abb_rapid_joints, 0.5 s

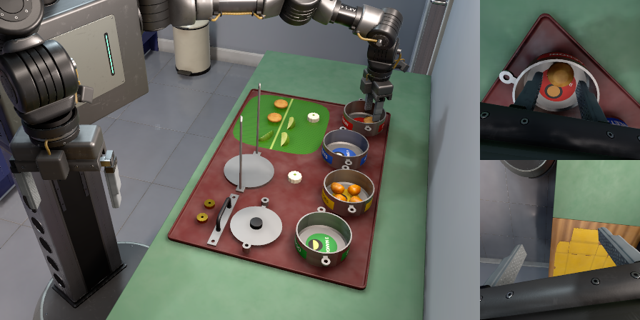R joints 147 30 -126 117 -66 41 -139, 441 -240 361, 0 0 -100, 76 65 0, 110. L joints 91 54 -122 37 -68 24 -53, 514 699 54, 3 3 -100, 76 -65 0, 51. Torso joints 739. Base. Camera 950 -485 867, -48 60 -64, 78 63 1
T_ROB_R: MoveAbsJ [147.1,30.0,-125.6,117.3,-65.5,41.0,-139.4], vmax, fine, tool0;
T_ROB_R: g_MoveTo 110.0;
T_ROB_L: MoveAbsJ [90.8,54.2,-122.2,36.9,-67.9,23.9,-53.0], vmax, fine, tool0;
T_ROB_L: g_MoveTo 51.0;
Set_torso [738.6];
Set_base [0.0,0.0,0.0];

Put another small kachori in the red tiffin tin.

T_ROB_R: MoveAbsJ [146.8,30.0,-125.6,117.4,-65.4,40.6,-139.3], vmax, fine, tool0;
T_ROB_L: MoveAbsJ [102.4,74.9,-115.4,74.2,-77.0,5.6,-32.2], vmax, fine, tool0;
T_ROB_L: g_MoveTo 56.0;
Set_torso [741.1];
